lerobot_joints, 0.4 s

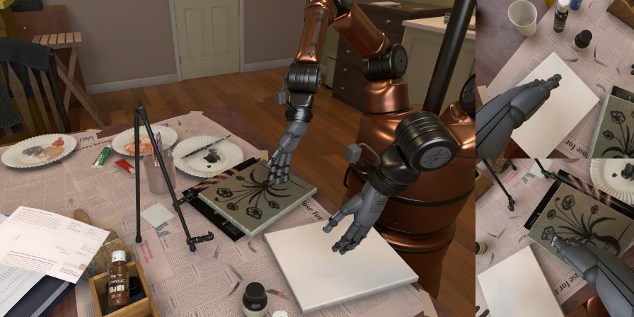R joints -11 46 14 91 -33 29 131, 568 75 892, 22 83 -51, 26 -56 -79, 31, tips 58 74 73, 27 113 88, 5 122 93, -18 114 89. L joints 52 70 85 80 105 -77 -72, 581 221 889, 9 -84 -54, -26 -54 80, 31, tips 57 -74 72, 28 -113 88, 5 -122 93, -18 -115 89. Torso joints 14. Camera 977 580 1315, -39 -76 -52, -88 47 -1
{"right_j1.pos": -10.6, "right_j2.pos": 46.4, "right_j3.pos": 13.6, "right_j4.pos": 90.6, "right_j5.pos": -33.4, "right_j6.pos": 29.1, "right_j7.pos": 131.5, "right_grip.pos": 38, "right_thumb_x.pos": 57.7, "right_thumb_y.pos": 74.0, "right_thumb_z.pos": 72.5, "right_index_x.pos": 27.3, "right_index_y.pos": 113.4, "right_index_z.pos": 88.1, "right_middle_x.pos": 4.5, "right_middle_y.pos": 121.6, "right_middle_z.pos": 93.4, "right_ring_x.pos": -18.0, "right_ring_y.pos": 114.1, "right_ring_z.pos": 89.1, "left_j1.pos": 52.4, "left_j2.pos": 69.5, "left_j3.pos": 84.9, "left_j4.pos": 80.2, "left_j5.pos": 105.3, "left_j6.pos": -76.7, "left_j7.pos": -71.5, "left_grip.pos": 38, "left_thumb_x.pos": 57.4, "left_thumb_y.pos": -74.0, "left_thumb_z.pos": 72.5, "left_index_x.pos": 27.7, "left_index_y.pos": -113.4, "left_index_z.pos": 88.1, "left_middle_x.pos": 4.7, "left_middle_y.pos": -121.7, "left_middle_z.pos": 92.9, "left_ring_x.pos": -18.0, "left_ring_y.pos": -114.7, "left_ring_z.pos": 89.3, "t1.pos": 14.5}

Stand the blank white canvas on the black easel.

{"right_j1.pos": -26.7, "right_j2.pos": 50.0, "right_j3.pos": 4.1, "right_j4.pos": 90.2, "right_j5.pos": -37.0, "right_j6.pos": 25.6, "right_j7.pos": 152.9, "right_grip.pos": 38, "right_thumb_x.pos": 57.8, "right_thumb_y.pos": 74.1, "right_thumb_z.pos": 72.6, "right_index_x.pos": 27.5, "right_index_y.pos": 113.5, "right_index_z.pos": 87.9, "right_middle_x.pos": 4.5, "right_middle_y.pos": 121.6, "right_middle_z.pos": 93.5, "right_ring_x.pos": -18.1, "right_ring_y.pos": 113.9, "right_ring_z.pos": 89.3, "left_j1.pos": 52.8, "left_j2.pos": 70.9, "left_j3.pos": 86.1, "left_j4.pos": 63.4, "left_j5.pos": 109.8, "left_j6.pos": -85.1, "left_j7.pos": -94.3, "left_grip.pos": 39, "left_thumb_x.pos": 57.6, "left_thumb_y.pos": -73.8, "left_thumb_z.pos": 72.5, "left_index_x.pos": 27.8, "left_index_y.pos": -113.6, "left_index_z.pos": 87.9, "left_middle_x.pos": 4.6, "left_middle_y.pos": -121.8, "left_middle_z.pos": 92.9, "left_ring_x.pos": -18.5, "left_ring_y.pos": -114.3, "left_ring_z.pos": 89.7, "t1.pos": 13.6}
